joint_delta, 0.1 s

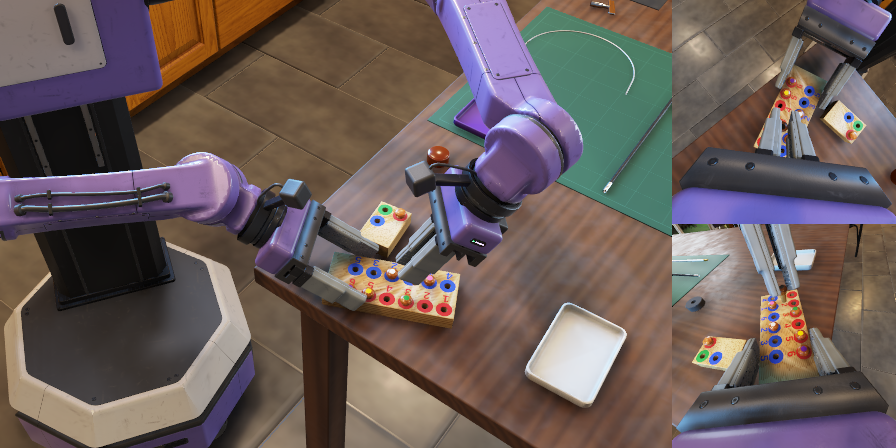R joints 76 -13 83 72 21 40 46, 482 329 829, 46 74 -49, 85 -53 0, 69. L joints 116 61 52 74 104 104 -136, 524 378 875, -13 -49 -86, -96 28 -1, 13. Torso joints 636. Camera 1019 105 1564, -63 23 -74, 33 94 1

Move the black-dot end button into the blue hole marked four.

R502498498496509501495490 L479487482411493544405487
